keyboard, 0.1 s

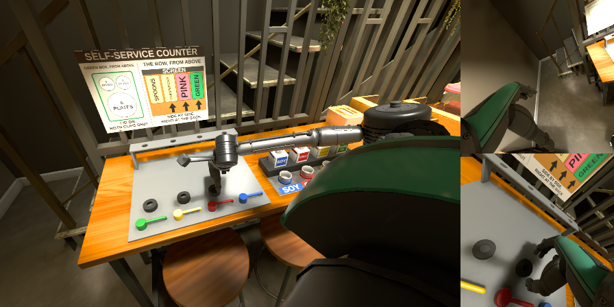R -43 465 478, 1 100 1, -21 -1 98, 52, tips 15 13 124, 24 80 125, 6 80 125, -10 40 66, -21 39 60. L -492 -11 -126, 0 100 0, 71 0 -71, 96, tips 15 12 123, 21 -106 124, 4 -106 125, -13 -107 122, -28 -104 102. Base. Head -45 36. Camera 526, 0 59 81, 100 -1 0

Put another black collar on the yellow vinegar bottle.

R> a1 f1 x1
